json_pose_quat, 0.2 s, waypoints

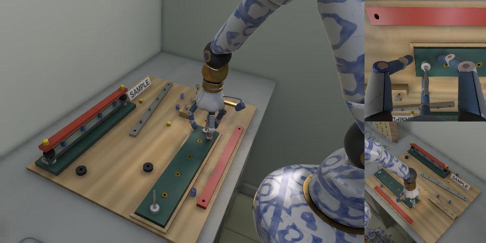R 435 -146 44, 0 0 -100, 49 87 0, 59, tips 0 -38 147, 33 19 147, -32 19 147. Base. Camera 246 485 564, 32 -73 -61, -89 -44 6
{"arm": {"position": [0.435, -0.146, 0.044], "rotation": [0.001, -0.251, -0.968, -0.001], "gripper": 0.059, "thumb": [0.000, -0.038, 0.147], "index": [0.033, 0.019, 0.147], "middle": [-0.032, 0.019, 0.147]}, "base": [0.000, 0.000, 0.000]}

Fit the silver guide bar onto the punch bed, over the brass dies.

{"arm": {"position": [0.436, -0.146, 0.095], "rotation": [-0.001, -0.249, -0.969, -0.001], "thumb": [0.000, -0.037, 0.147]}}
